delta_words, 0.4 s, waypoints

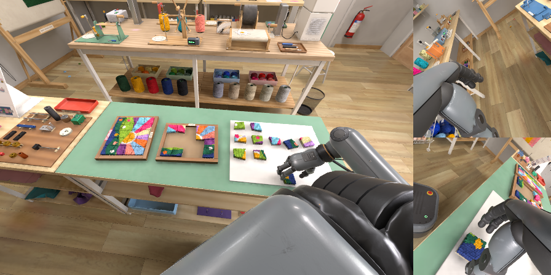R 345 583 284, 0 100 0, -100 0 2, 63, tips 16 6 124, 27 86 125, 6 86 125, -13 40 67. L -632 324 46, 0 100 -1, 99 0 15, 96, tips 17 13 122, 29 -106 123, 6 -107 125, -18 -107 121. Base. Head -31 50. Camera 633, 0 77 64, 100 0 0

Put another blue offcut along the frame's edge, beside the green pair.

R right 1 down 19 tipaway 0 close 9t501508500i500497499m500495499r500500499 L right 0r500500500 B500500500
